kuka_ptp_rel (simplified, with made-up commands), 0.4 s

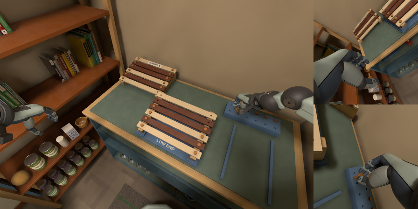R joints 117 67 54 97 42 13 -68, 562 -389 151, 8 -8 -99, 100 6 7, 7, tips 13 29 104, 20 47 106, 4 48 105, -9 36 47. L joints 170 17 -46 124 -32 -18 -53, 396 379 257, 1 -1 -100, -94 34 -1, 45, tips 13 -11 104, 18 -68 105, 3 -68 106, -11 -68 102. Torso joints 741. Base. Head 0 49. Camera 132 0 671, 66 0 -75, 0 -100 0

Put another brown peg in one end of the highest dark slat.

R: PTP_REL {A1 4.57, A2 1.32, A3 0.02, A4 16.69, A5 1.46, A6 4.54, A7 -2.02}
R: GRIP(0.0)
L: PTP_REL {A1 -0.07, A2 0.03, A3 0.04, A4 -0.04, A5 0.00, A6 0.03, A7 0.02}
L: GRIP(44.8)
